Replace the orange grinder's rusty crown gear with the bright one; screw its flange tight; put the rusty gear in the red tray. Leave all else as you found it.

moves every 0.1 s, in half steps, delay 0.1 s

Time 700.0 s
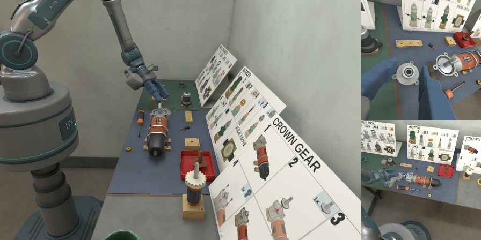C529 R481612494558570459452488413053e413480500

R499512503
R497502499
hold
hold
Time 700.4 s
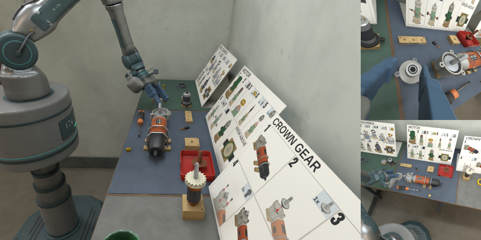C529 R481614495559570459453488413053e414481501

hold
R502502495
R505506492
R511514485
R514520482503500501500
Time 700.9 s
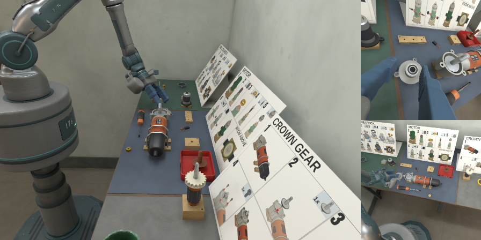C529 R482616494559570459453488413053e416483501

R515524484
R512522487
R508518493
R505514496
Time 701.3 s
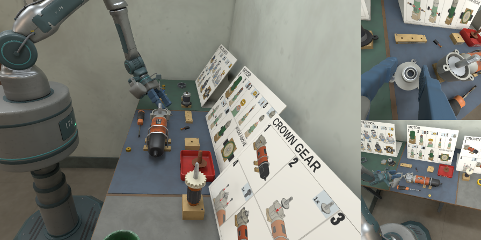C529 R485620492558570459453488412053e419486500

R502508499
R500502500
hold
R497498499500500500460
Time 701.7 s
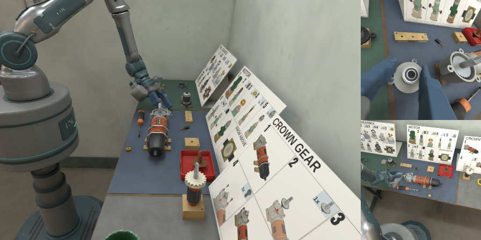C529 R486623492558570459453488412053e421488500

R499498498500500500460
R499498498500500500460
R499498498500500500460
R497498499500500500490
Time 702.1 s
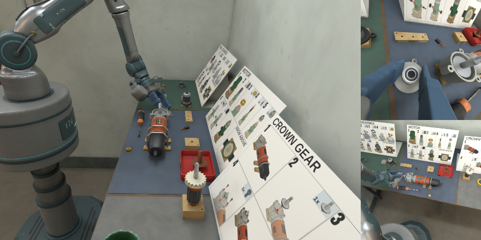C529 R486623492558570459453488412038e421488500

R497498499500500500490
R497498499500500500490
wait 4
R499496496
R499492496
R497484499
R497476499
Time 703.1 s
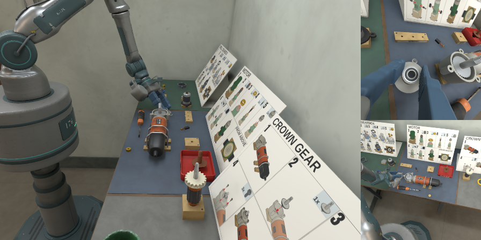C529 R486622492558570459453488412037e420487500

R497464499
R499452498
R499440498
R497434497
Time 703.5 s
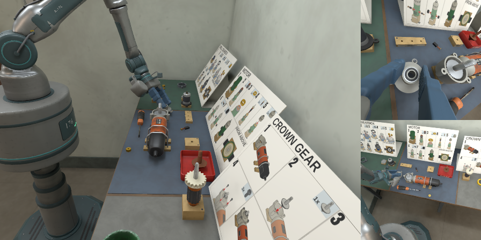C529 R486616492558570459453488412037e418483498

R497430497
R499430498
R498434494500502500500
R498440488
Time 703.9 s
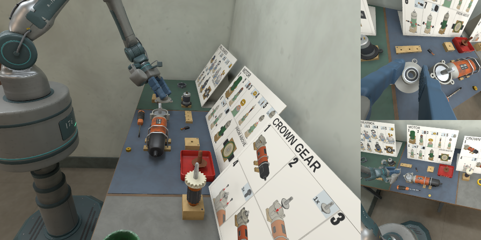C529 R486601492558571459453488412037e408472492

R497450475
R496462463
R495478448
R492488436
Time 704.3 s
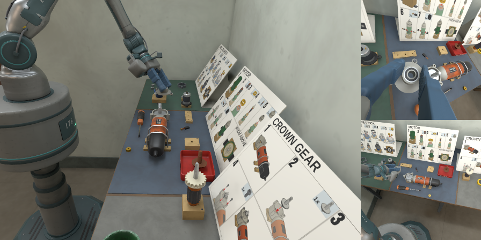C529 R485593487558571459453488413037e405467487

R492494430
R491496428
R492498435
R493500443
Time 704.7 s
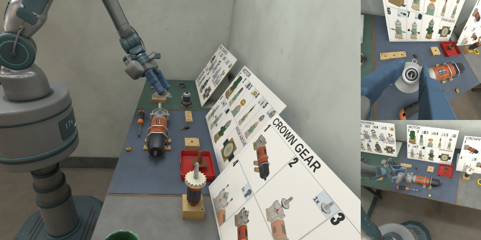C529 R484592472558571459453488413037e404463478

R493502455
R495504470
R496502484
R498500494
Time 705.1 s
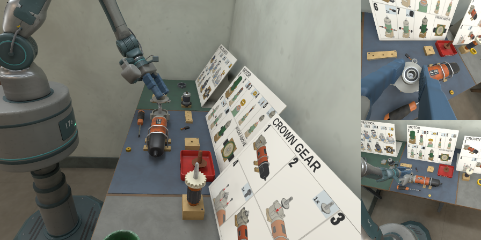C529 R483592465558571459453488413037e405463475

hold
hold
R499498498
hold
hold
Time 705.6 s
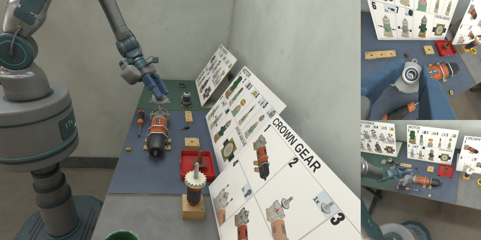C529 R483593464558570459453488413037e405463475

hold
R497498499
R496502500501500497500
R496508500
R497512499
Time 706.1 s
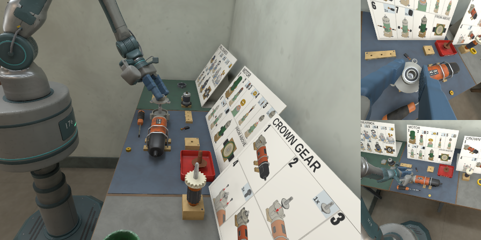C529 R483593464558570459452488413037e405463475

R497520497
R497526497500502500500
R497528499
R498528501
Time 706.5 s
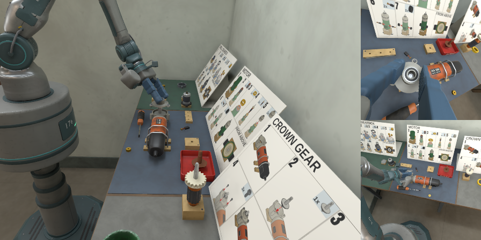C529 R483599464558570458452488413037e410467477

R497526499
R497522497
R497516499
R497512499
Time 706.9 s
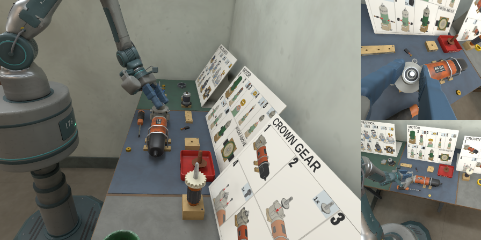C529 R483604464558570458452488413037e414470479

R497510499
R499508498
R499506498
hold
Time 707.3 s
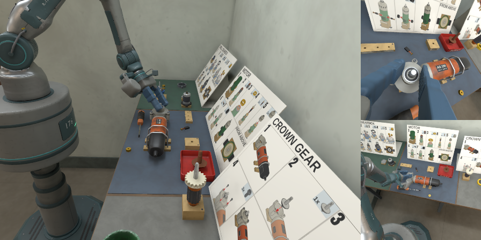C529 R483607464558570458452488413037e416472479

R497500499
hold
hold
R497498499
R497496499500500500512
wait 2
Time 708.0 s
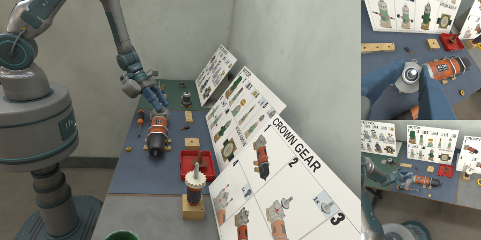C529 R483607464558570458452489413040e416472479

hold
hold
R497494497
R494488496
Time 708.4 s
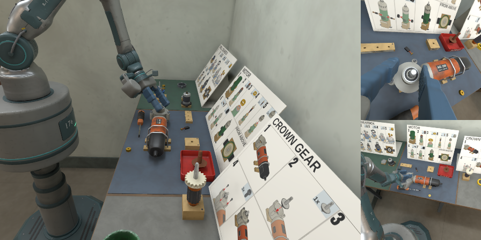C529 R483607464558570458452489413049e416472479

R488472498
R484454504
R480440510
R479436511
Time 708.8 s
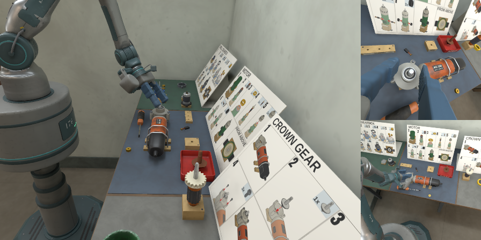C529 R481600464558570459452489413049e411468478

R486450508
R493470503
hold
hold
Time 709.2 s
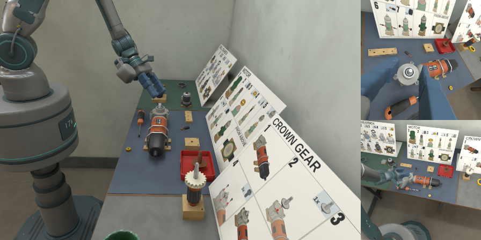C529 R479592466558570459452489413049e402462476

R497496499
R497496499
hold
hold
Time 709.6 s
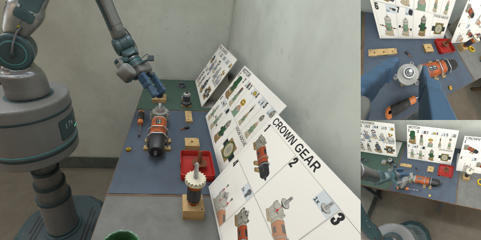C529 R479592466558570458452489413049e402462476

R494500500499504498494
R489504505497512499500
R481512510497522497500
R474518516496534495500
R464526522493544495500
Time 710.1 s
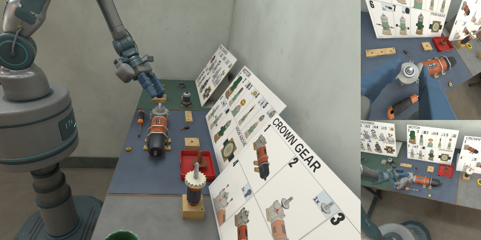C529 R477593467555569453445488418043e404463480

R458530527491550493500
R453532528491554494500
R452532527492556494500
R453532527491556494500
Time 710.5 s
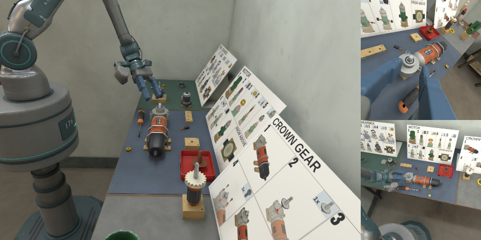C529 R469599473539564433420488442043e409473493

R453532529492552494500
R455532528494546494500
R457532525496538495500
R467528521496526498500
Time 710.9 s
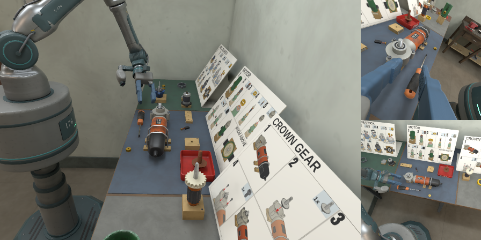C529 R459607480511558419403490479043e416487505

R478522516498516499500
R488514507
R494508500501504498500
hold
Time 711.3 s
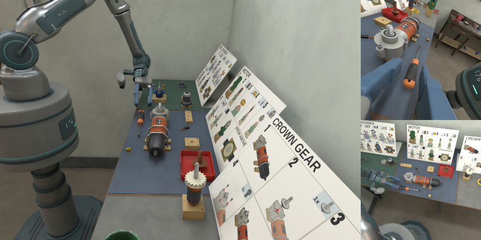C529 R455612483503557418401490489043e418491508

R499498498500500500500
hold
hold
hold
R497504495
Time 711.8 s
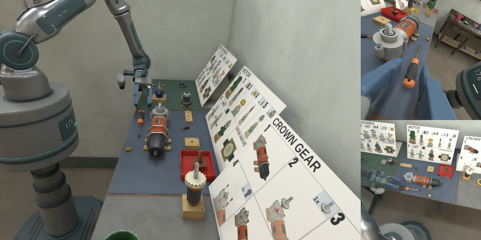C529 R455612483503557418401490490043e418492508

R496514493
R495526486
R496536483
R496538483502500500500
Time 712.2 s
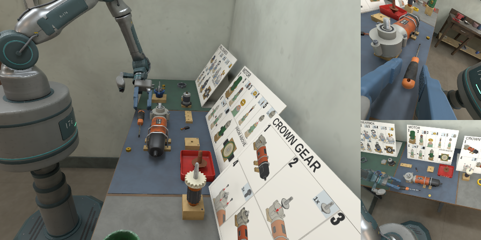C529 R454616481503557418401490490043e419494509

R498536485
R501528490
R500520492
R501510496
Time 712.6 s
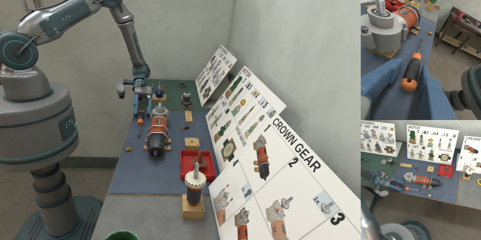C529 R454623479503557418401490490043e423499509

R501504496
hold
hold
R498498500500500500460
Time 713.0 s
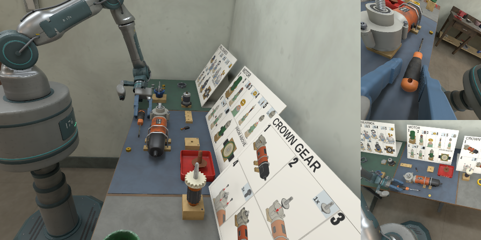C529 R455625478503557418401490490043e424500509

R498498500500500500460
R499498498500500500460
R499498498500500500490
R499498498500500500490
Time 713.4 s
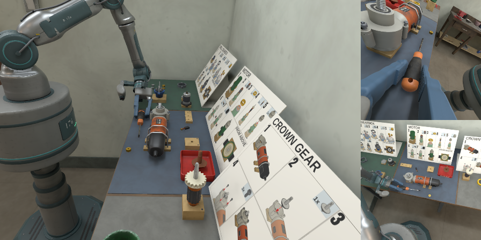C529 R455625478503557418401490490032e424500509

R499498498500500500490
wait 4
R499494498
R499490498
R496484499
R496476499
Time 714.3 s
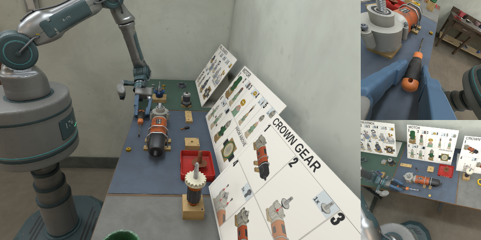C529 R455624478503557418401490490032e424500509

R498466499
R499456498
R499450498500500500500
R498444500502500500500
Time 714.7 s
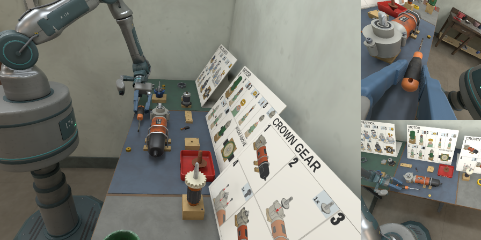C529 R455616478503557418401490490032e420493507

R501438502507500506500
R503434503515500514500
R505430504525498521500
R507426504534496525500
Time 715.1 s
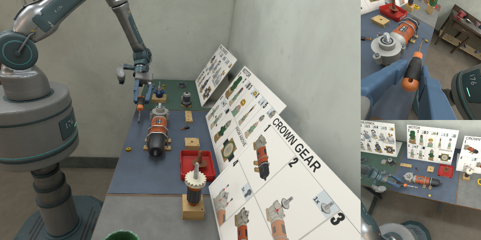C529 R456603479498566425402482487032e415480499

R509424503541492529500
R511422500546490530500
R511424494549486529500
R512426488549484527500
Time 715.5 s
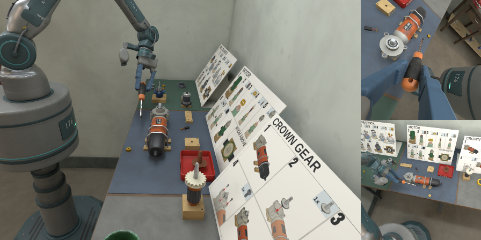C529 R458589480488583445408470475032e408469487

R512432484548480526500
R513436480548478525500
R515442474546476524500
R519446470547476523500
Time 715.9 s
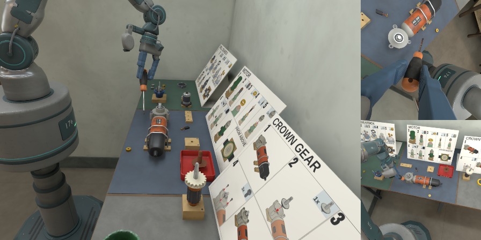C529 R460576477477594474420467451031e402460472

R521452466547476523500
R522460461549474522500
R522468458549474520500
R520474455549476515500
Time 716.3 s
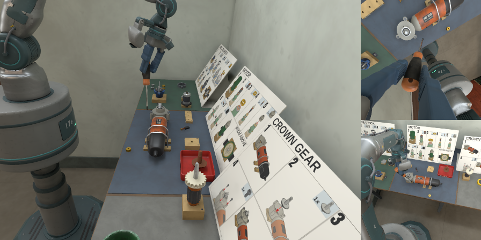C529 R466566468463593504438479425031e406462459

R518482461544478511500
R515490469536480509500
R511496482526486505500
R507500493517492503500
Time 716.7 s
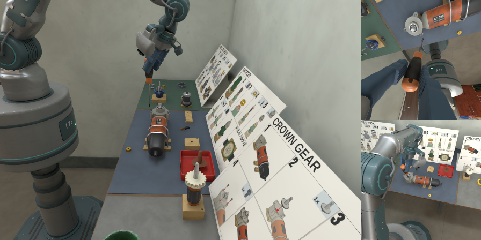C529 R470564462455586523450497414031e413466451

R502502499
R499504503
hold
hold
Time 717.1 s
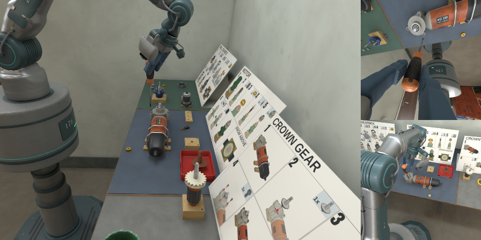C529 R470565461454585525451499413031e415468451

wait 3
R497496502
hold
hold
R498498501
hold
hold
R498502501502500499500
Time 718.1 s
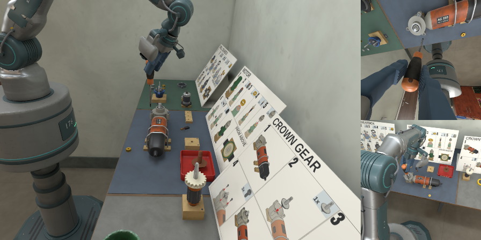C529 R470565462454585525451499413031e415468451

R500506500
R501514497502500499500
R501518497
R499518498502500499500
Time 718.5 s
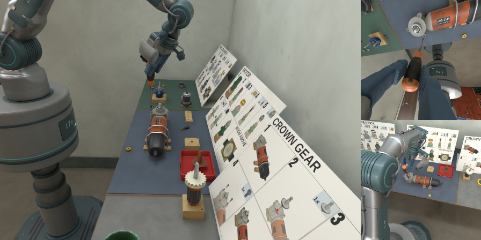C529 R471568461455585526451500413031e416469450

R500516500
R497512499
R497510499
R497510499
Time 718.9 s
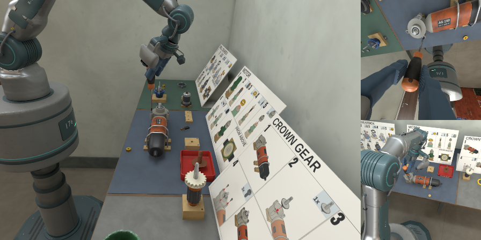C529 R471570461455585527451502413031e417469450

R498512501497500499500
R498512501494500494500
R498514501491500489500
R500514500488500479500
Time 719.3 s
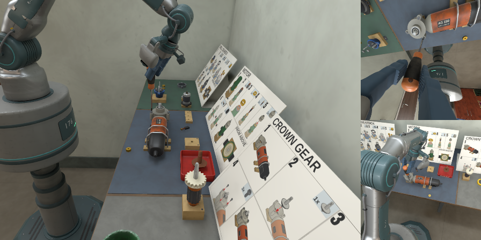C529 R471570461457587525451501413031e416469450

R500514500484500472500
R500514500480500468500
R500512500479500466500
R502512499481500465500
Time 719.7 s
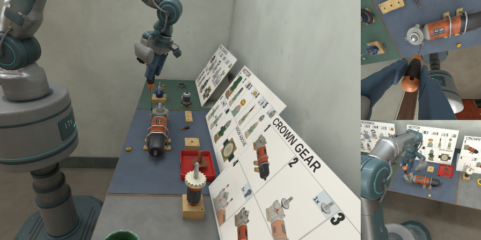C529 R472570461472595517451501413031e409463452

R502512499481502465500
R502512499480502468500
R502510499483500470500
R502510499489500481500
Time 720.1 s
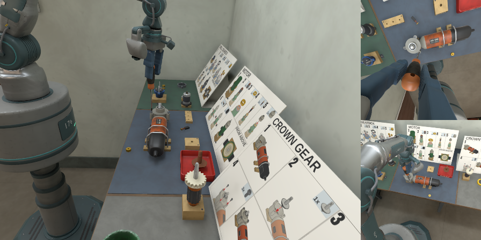C529 R472570461495600504451501413031e396456456

R500510500494500490500
hold
hold
R492512502498548497500
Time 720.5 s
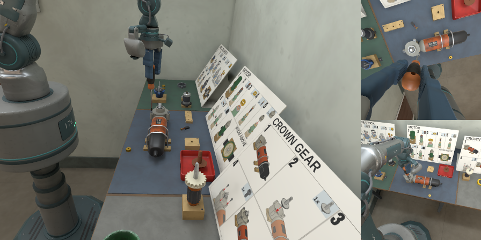C529 R472570461498600502451501413031e394455456

R487512505498594497500
R484512509498616497500
R485512513499618499500
R491512515500620500500
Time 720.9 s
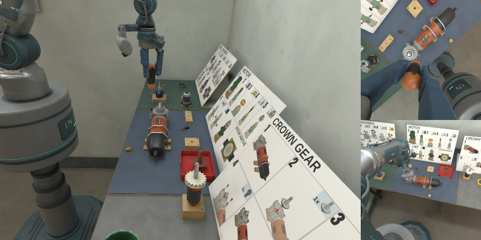C529 R470570462501600502405501468031e391454457

R492512516500620500500
R496512518502618500500
R498512518502618498500
R501512516502618499500
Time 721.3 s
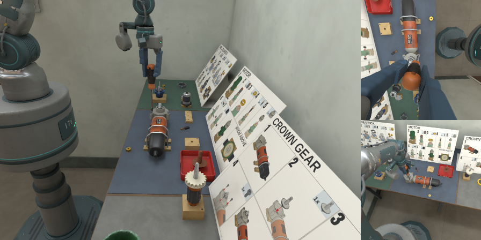C529 R469570465502600500413502549031e390453458

R506512515503618498500
R509512513503618497500
R512512511504618498500
R514512508503618497500
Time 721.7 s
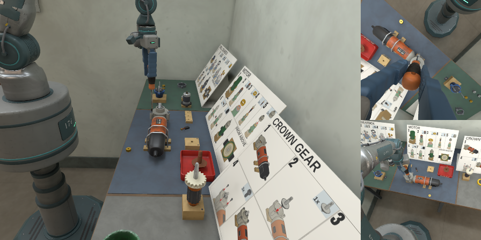C529 R471570468502600498469503595031e391454459

R513510505503618497500
R514510502502618496500
R514510497503620495500
R513510494502620495500
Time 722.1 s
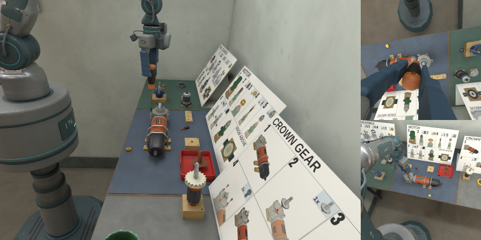C529 R475570468500600497559503581031e395456460

R511510492501618494500
R511510488501618496500
R508510486503618495500
R505510485502618494500
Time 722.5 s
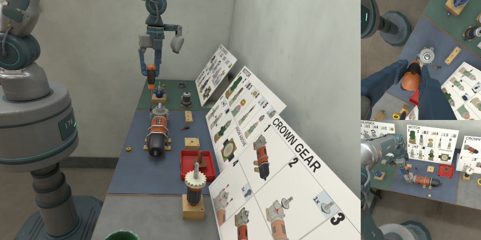C529 R477570466498600497598503520031e397457460

R502510484499620494500
R498510484500620496500
R495510485499618496500
R491510485500618496500
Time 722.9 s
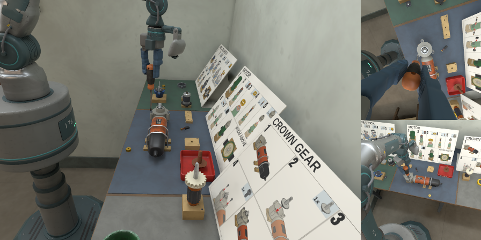C529 R477570463497600499574502432031e398457458

R489508488499612496500
R490500493498574496500
R495490498
R498488499
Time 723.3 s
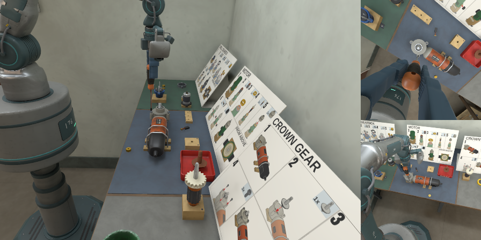C529 R476570461498600500529501404031e396456457

R498490501500492500500
R501494504500452500500
R507496511500408500500
R507498514500384500500
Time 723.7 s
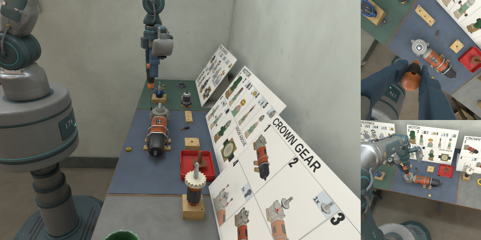C529 R476569462498600499550500413031e396456457

R506498516503380500500
R501498516503378500500
R497498515502378499500
R492498515502380499500
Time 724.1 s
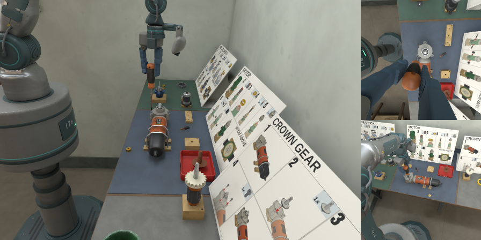C529 R477569465499600499600500492031e396456459

R489496515502380500500
R486496512502378500500
R486498510502378501500
R484498506502378501500
